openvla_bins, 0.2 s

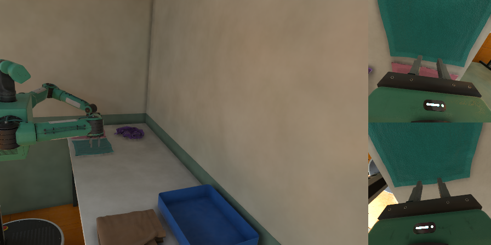R -637 162 1890, -11 94 32, 88 -6 47, 40. L -726 94 2059, -11 94 32, -89 5 -45, 40. Base. Camera 889, 11 -94 -32

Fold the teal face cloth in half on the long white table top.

128 134 130 128 128 128 93 127 134 130 128 128 128 92 128 128 128
